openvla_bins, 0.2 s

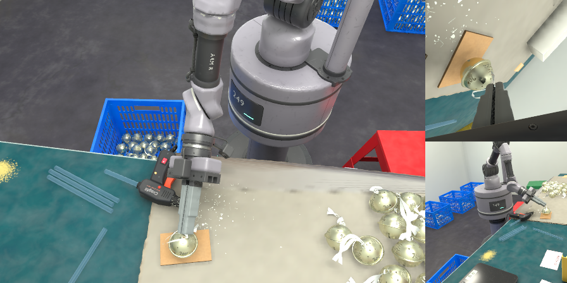R -54 176 689, -13 98 -13, 74 1 -67, 2. Camera 744, 0 -58 -81

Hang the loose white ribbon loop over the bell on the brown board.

128 128 128 128 128 128 29
